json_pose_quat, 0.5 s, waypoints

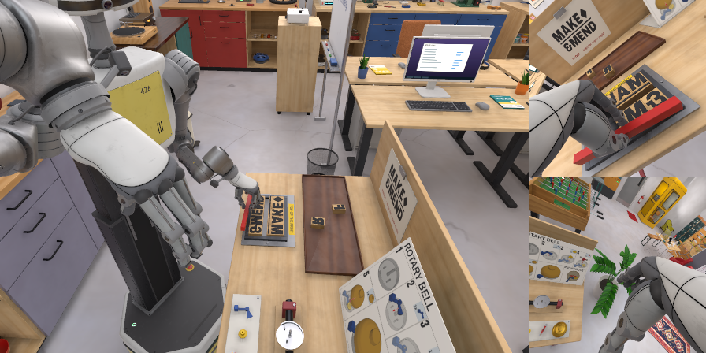R 596 -315 1484, 0 0 -100, 100 0 0, 104, tips 9 -10 133, 25 112 135, 7 113 135, -11 113 131. L 325 229 929, 0 -1 -100, -88 -47 0, 10, tips 16 -34 134, 26 -60 136, 7 -61 135, -11 -46 60. Base. Camera 852 -476 1776, -42 66 -62, 84 54 0
{"right": {"position": [0.596, -0.315, 1.484], "rotation": [0.001, -0.707, -0.707, 0.000], "gripper": 0.104, "thumb": [0.009, -0.010, 0.133], "index": [0.025, 0.112, 0.135], "middle": [0.007, 0.113, 0.135], "ring": [-0.011, 0.113, 0.131]}, "left": {"position": [0.325, 0.229, 0.929], "rotation": [0.004, 0.857, -0.515, 0.004], "gripper": 0.010, "thumb": [0.016, -0.034, 0.134], "index": [0.026, -0.060, 0.136], "middle": [0.007, -0.061, 0.135], "ring": [-0.011, -0.046, 0.060]}, "base": [0.000, 0.000, 0.000]}

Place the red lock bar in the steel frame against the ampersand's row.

{"right": {"position": [0.596, -0.315, 1.483]}, "left": {"position": [0.323, 0.230, 0.923], "rotation": [0.000, 0.863, -0.504, 0.001], "gripper": 0.000, "thumb": [0.017, -0.052, 0.128], "index": [0.023, -0.048, 0.131], "middle": [0.006, -0.053, 0.132]}}
